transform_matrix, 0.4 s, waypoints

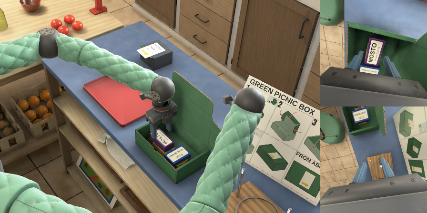R 709 -628 252, 2 15 -99, 99 -17 0, 40. L 728 -320 85, 1 -1 -100, 98 -17 1, 59. Base. Camera -131 -1064 1260, 55 48 -68, 67 -74 2
right matrix: 0.168 0.985 0.024 0.709 0.974 -0.170 0.151 -0.628 0.153 -0.002 -0.988 0.252; gripper: 0.040
left matrix: 0.174 0.985 0.005 0.728 0.985 -0.174 -0.009 -0.320 -0.008 0.006 -1.000 0.085; gripper: 0.059
base: 0.000 0.000 0.000

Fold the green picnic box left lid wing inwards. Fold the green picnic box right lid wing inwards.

right matrix: 0.169 0.985 0.026 0.774 0.973 -0.171 0.152 -0.553 0.154 0.000 -0.988 0.250
left matrix: 0.170 0.985 -0.019 0.731 0.979 -0.171 -0.115 -0.272 -0.117 0.001 -0.993 0.174; gripper: 0.046
base: 0.000 0.000 -0.001
